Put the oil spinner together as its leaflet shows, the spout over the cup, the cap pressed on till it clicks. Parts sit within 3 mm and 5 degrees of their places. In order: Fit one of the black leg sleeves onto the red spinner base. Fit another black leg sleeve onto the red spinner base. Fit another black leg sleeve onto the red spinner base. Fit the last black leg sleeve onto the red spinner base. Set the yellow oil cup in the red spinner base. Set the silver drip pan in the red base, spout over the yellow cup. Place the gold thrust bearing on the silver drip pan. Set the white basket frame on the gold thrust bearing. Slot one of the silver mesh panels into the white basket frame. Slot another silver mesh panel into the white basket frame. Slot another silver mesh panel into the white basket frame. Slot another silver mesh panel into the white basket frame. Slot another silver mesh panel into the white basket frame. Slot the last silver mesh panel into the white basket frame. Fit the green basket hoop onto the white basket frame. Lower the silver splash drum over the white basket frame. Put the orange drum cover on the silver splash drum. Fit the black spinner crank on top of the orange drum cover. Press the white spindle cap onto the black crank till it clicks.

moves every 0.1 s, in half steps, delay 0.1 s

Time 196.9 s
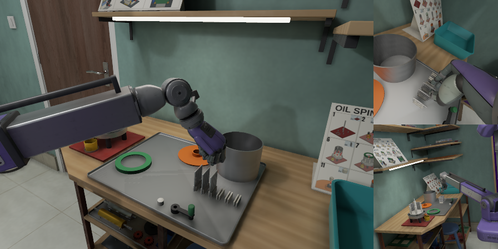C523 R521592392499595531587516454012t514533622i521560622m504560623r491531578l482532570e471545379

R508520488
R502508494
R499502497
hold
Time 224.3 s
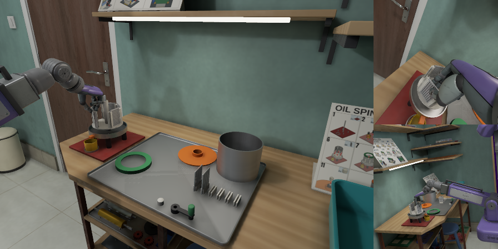C523 R404580470495598519552486584008t515536620i521560622m506558622r491531578l482532570e383543415

R501482496m501503501
R504468495499502502500
R512460483499508502500t500499501m499501501
R529462466499514504500t500498501
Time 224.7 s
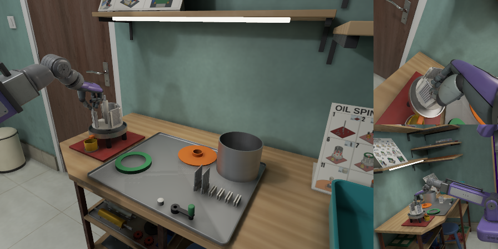C523 R406574468495598519555486583010t514536621i521560622m506560623r491531578l482532570e383539414

R549474445499522504500t500498501m498500500
R567492430498530506500
R578504419495536507500
R584512419495538507500
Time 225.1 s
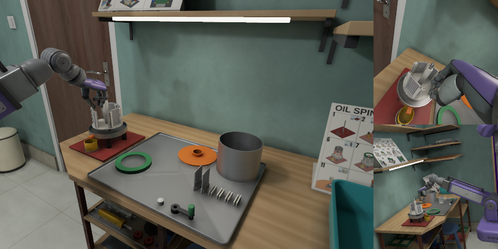C523 R417572456495598519568490572011t514535621i521560622m504560623r491531578l482532570e389536406

R589514421495538507500
R592516427497538508500
R595514430497538508500
R598514433497538508500
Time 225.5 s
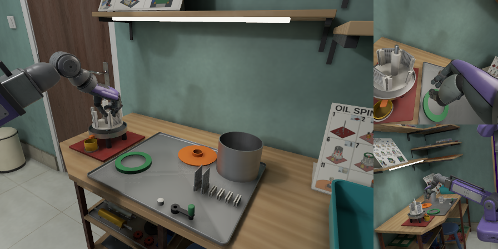C523 R435575442494598519585495552011t514534621i521560622m504560623r491531578l482532570e399538398

R599516436498538506500
R601516436498540506500
R601516438500540506500
R602516441500538506500
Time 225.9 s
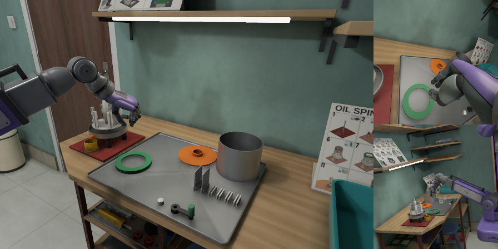C523 R457579428493598520597501526011t514534621i521560622m504560623r491531578l482532570e413539394

R604516439500538506500
R602516441500538506500
R602514441502538507500
R601514443502538507500
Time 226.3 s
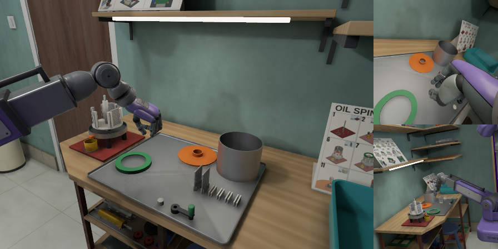C523 R474582418493597523600506504011t514534621i521560622m504560623r491531578l482532570e429540390

R602512441502538505500
R602512441502538505500
R601512443502538505500
R599514444502538505500
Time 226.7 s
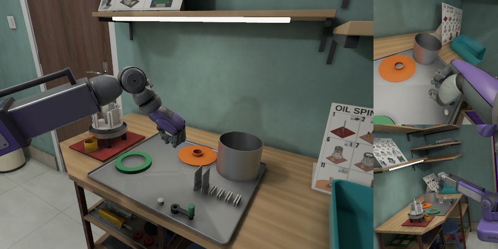C523 R494584407495596526597511479011t514534621i521560622m504560623r491531578l482532570e447540386

R593516448503536503500
R583520451503534503500
R567526462504526501500
R551532471502520501500
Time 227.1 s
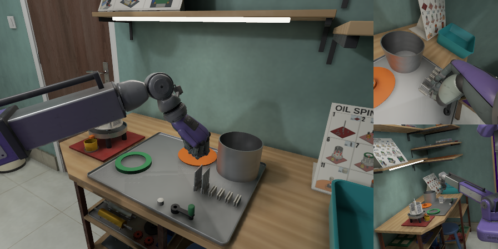C523 R511588397498596529589515458011t514534621i521560622m504560623r491531578l482532570e463543382

R529530483500512500500
R516522491500508500500
R506512496
R501504498
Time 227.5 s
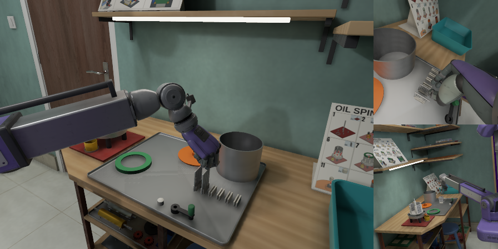C523 R516593395499595530587515453011t514534621i521560622m504560623r491531578l482532570e467547382

hold
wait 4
R498498499
R497498501
hold
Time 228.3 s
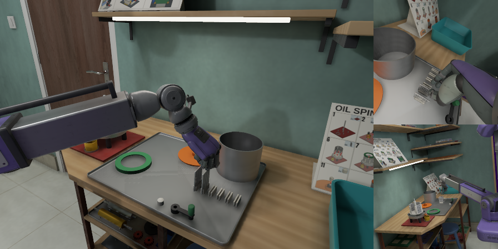C523 R515594395500595530587515453011t514534621i521560622m504560623r491531578l482532570e466547382

R498498499
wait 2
R500506500
R501514503500498500500
R505528504500496500500
